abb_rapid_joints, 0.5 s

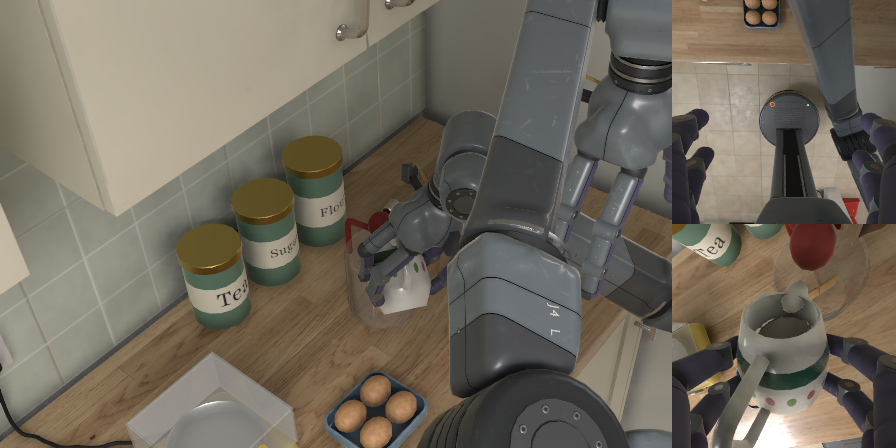R joints 38 -12 -26 84 6 -101 144, 744 30 177, 33 16 -93, -34 -90 -28, 73, tips 22 -47 175, 22 46 175, -22 46 176, -22 -47 175. L joints 120 43 -88 106 -62 105 -23, 432 64 472, 0 0 -100, 0 -100 0, 151, tips 22 88 176, 22 -88 176, -22 -88 176, -22 88 176. Torso joints 774. Camera 169 735 1093, 53 -53 -66, -75 -66 -7
T_ROB_R: MoveAbsJ [37.6,-12.1,-25.6,84.1,5.7,-101.2,143.8], vmax, fine, tool0;
T_ROB_R: g_MoveTo 73.1;
T_ROB_R: Set_thumb [22.3,-46.7,175.4];
T_ROB_R: Set_index [22.1,45.7,175.3];
T_ROB_R: Set_middle [-22.1,45.8,175.5];
T_ROB_R: Set_ring [-22.1,-46.8,175.4];
T_ROB_L: MoveAbsJ [119.9,43.4,-87.8,106.4,-62.0,104.9,-22.7], vmax, fine, tool0;
T_ROB_L: g_MoveTo 151.3;
T_ROB_L: Set_thumb [22.1,87.6,175.9];
T_ROB_L: Set_index [22.1,-87.6,175.9];
T_ROB_L: Set_middle [-22.1,-87.6,175.9];
T_ROB_L: Set_ring [-22.1,87.7,175.9];
Set_torso [773.9];

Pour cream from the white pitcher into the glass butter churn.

T_ROB_R: MoveAbsJ [38.3,-12.1,-24.1,83.7,7.5,-102.0,143.6], vmax, fine, tool0;
T_ROB_R: g_MoveTo 58.5;
T_ROB_R: Set_thumb [22.2,-22.8,170.5];
T_ROB_R: Set_index [22.1,11.6,167.3];
T_ROB_R: Set_middle [-22.1,11.9,167.5];
T_ROB_R: Set_ring [-22.1,-13.0,167.5];
T_ROB_L: MoveAbsJ [119.9,43.2,-87.7,106.4,-61.9,105.0,-22.6], vmax, fine, tool0;
